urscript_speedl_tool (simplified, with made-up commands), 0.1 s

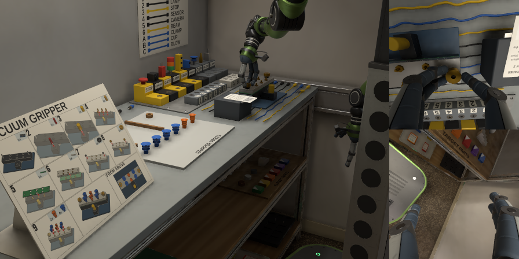R 610 719 1706, -14 87 48, -4 -49 87, 126, tips 0 -75 146, 12 74 147, -12 74 147. L 223 480 1838, 0 100 0, -64 0 -77, 24, tips 0 22 146, 12 -20 146, -12 -19 147. Base. Camera 1440, 0 35 94, 100 -1 0

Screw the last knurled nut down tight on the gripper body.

right: speedl(in_tool([0.000, 0.000, 0.000, 0.00, 0.00, 0.00]), a=5)
right: rq_move(0)
right: set_thumb([0.000, 0.000, 0.000])
right: set_index([0.000, 0.000, 0.000])
right: set_middle([0.000, 0.000, 0.000])
left: speedl(in_tool([-0.005, 0.001, 0.005, 0.00, 0.00, 0.09]), a=5)
left: rq_move(207)
left: set_thumb([0.000, 0.000, 0.000])
left: set_index([0.000, 0.011, 0.000])
left: set_middle([0.000, 0.000, 0.000])
set_base([0.000, 0.000, 0.00])
